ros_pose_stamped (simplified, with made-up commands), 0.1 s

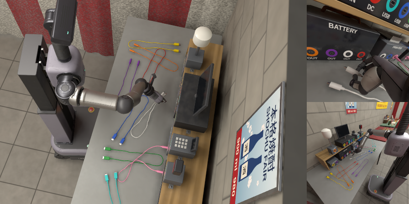R 569 -15 52, 37 31 -88, 64 -77 0, 3, tips 15 27 90, 16 48 92, 5 38 52, -8 35 47. Base. Camera 385 -857 1816, 7 42 -91, 100 0 7
pose: {position: {x: 0.5688, y: -0.0146, z: 0.0521}, orientation: {x: -0.911, y: -0.329, z: -0.234, w: 0.086}}
gripper: {position: 0.0028}
thumb: {thumb_x: 0.0147, thumb_y: 0.0273, thumb_z: 0.0905}
index: {index_x: 0.0160, index_y: 0.0477, index_z: 0.0918}
middle: {middle_x: 0.0053, middle_y: 0.0377, middle_z: 0.0525}
ring: {ring_x: -0.0082, ring_y: 0.0355, ring_z: 0.0470}
base: {forward: 0.0000, left: 0.0000, turn_left: 0.000}

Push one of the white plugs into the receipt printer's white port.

pose: {position: {x: 0.5097, y: -0.0432, z: 0.0781}, orientation: {x: -0.954, y: -0.178, z: -0.239, w: 0.044}}
gripper: {position: 0.0000}
thumb: {thumb_x: 0.0157, thumb_y: 0.0369, thumb_z: 0.0860}
index: {index_x: 0.0170, index_y: 0.0382, index_z: 0.0863}
middle: {middle_x: 0.0053, middle_y: 0.0377, middle_z: 0.0524}
ring: {ring_x: -0.0082, ring_y: 0.0360, ring_z: 0.0469}
base: {forward: -0.0001, left: 0.0000, turn_left: 0.000}
